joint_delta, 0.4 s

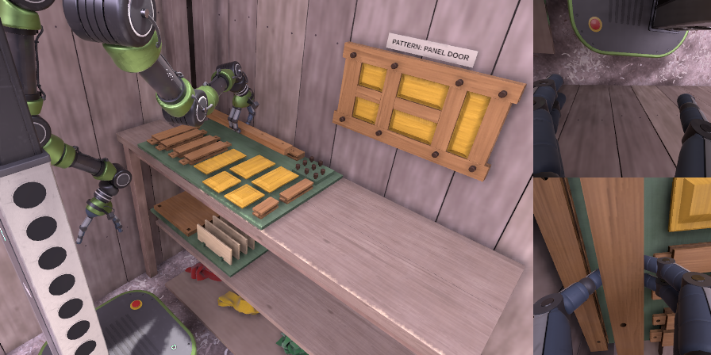R joints -28 36 59 -19 -61 -148, 673 62 935, -3 0 -100, -100 0 3, 35, tips 0 -25 144, 12 27 146, -12 27 146. L joints 0 -20 68 0 -98 0, 109 221 619, -17 0 -98, -98 0 17, 126, tips 0 75 145, 12 -74 147, -12 -74 147. Torso joints 706. Base. Camera -255 -916 1574, 62 56 -54, 69 -72 5

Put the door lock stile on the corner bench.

R500500508502491496485t500530486i500472490m500472490 L500500500500500500500 B500500500
